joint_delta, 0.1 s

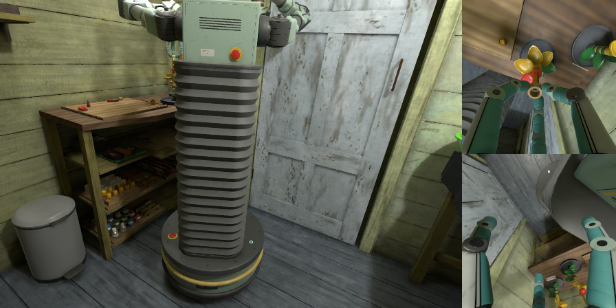R joints 103 27 -49 140 -98 139 162, 239 -138 1171, 0 0 -100, 0 100 0, 142, tips 0 -82 147, 71 41 147, -71 41 147. L joints 110 49 -99 90 -118 119 23, 521 323 1089, 0 1 -100, 92 39 0, 20, tips 0 13 146, 20 -14 147, -14 -8 146. Torso joints 382. Base. Camera -1017 -82 1117, 92 1 -39, 4 -100 6

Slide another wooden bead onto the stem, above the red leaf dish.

Ri500500500 L465508507515495468524485t501494497i485509493m510501496 B500500500
